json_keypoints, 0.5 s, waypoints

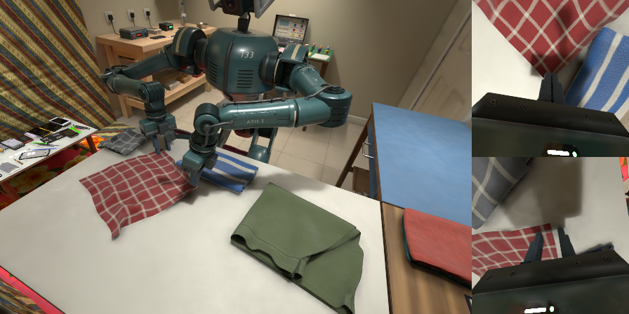R 383 -134 774, 7 10 -99, -91 42 -2, 30. L 497 71 809, 7 -17 -98, -100 -6 -6, 1. Base. Camera 889 336 1275, -73 -27 -62, -40 91 7
{"right": {"points": [373.9, -146.9, 892.9, 405.1, -145.0, 774.4, 360.0, -123.9, 773.4]}, "left": {"points": [488.7, 92.1, 927.2, 486.8, 70.8, 808.6, 508.0, 72.1, 809.9]}, "base": [0.0, 0.0, 0.000]}

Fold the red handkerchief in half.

{"right": {"points": [376.9, -149.1, 890.9, 403.1, -144.5, 772.3, 368.0, -128.1, 771.5]}, "left": {"points": [489.4, 91.8, 927.1, 486.1, 70.7, 808.5, 509.1, 72.0, 809.9]}, "base": [-0.1, -0.1, -0.001]}
